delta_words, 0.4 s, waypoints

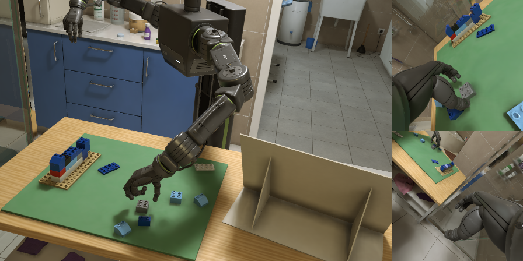R -442 475 1601, 0 100 0, -12 0 -99, 53, tips 13 6 104, 20 72 106, 6 72 105, -8 34 55, -18 33 50. L -81 688 879, 0 100 1, 99 0 -11, 51, tips 13 -7 105, 20 -72 106, 5 -70 105, -8 -34 55, -18 -32 50. Base. Camera 742, 4 47 88, 100 -9 0

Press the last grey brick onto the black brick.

R right 0 tipaway 0 close 1t500500500i500500500m500501500r500500500l500500500 L left 2 down 26 near 1 tipaway 0 close 13t500494500i500505500m500508500r500500500l500500499 B500500500
